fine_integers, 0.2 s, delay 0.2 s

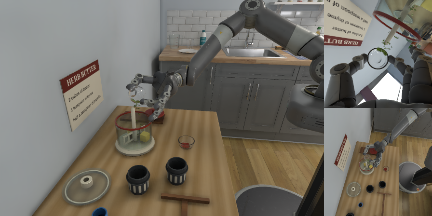R 619 428 198, 21 98 -1, -88 18 -43, 53, tips 0 -39 176, 30 94 177, 0 37 178, -30 94 176. Base. Camera 203 935 468, 48 -76 -45, -84 -54 0
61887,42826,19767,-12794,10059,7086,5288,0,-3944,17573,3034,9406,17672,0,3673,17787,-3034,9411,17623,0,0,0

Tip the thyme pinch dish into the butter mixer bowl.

61651,42447,19543,-10703,10051,6770,3844,0,-2286,17191,3034,9403,17676,0,1187,17166,-3034,9418,17617,5,0,-1
